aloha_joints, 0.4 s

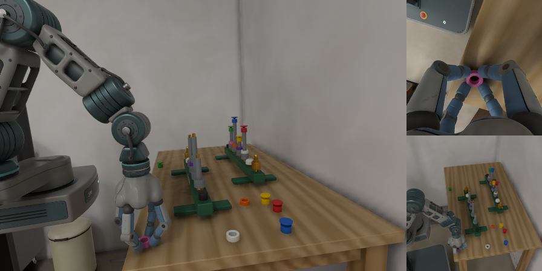R joints 105 -94 23 124 0 34 17, 331 -224 837, -1 0 -100, 88 -47 -1, 26, tips 0 -22 157, 23 0 157, 0 23 156, -22 0 157. Torso joints 579. Base. Camera 369 -731 1150, 23 96 -16, 97 -24 -6
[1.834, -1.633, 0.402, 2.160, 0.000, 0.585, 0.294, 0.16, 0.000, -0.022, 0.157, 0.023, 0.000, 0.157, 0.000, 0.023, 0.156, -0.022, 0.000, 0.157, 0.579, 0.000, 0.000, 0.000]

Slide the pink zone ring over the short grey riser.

[1.821, -1.637, 0.369, 2.157, 0.000, 0.618, 0.309, 0.07, 0.000, -0.015, 0.154, 0.011, 0.000, 0.152, 0.000, 0.013, 0.152, -0.011, 0.000, 0.152, 0.579, 0.000, 0.000, 0.000]
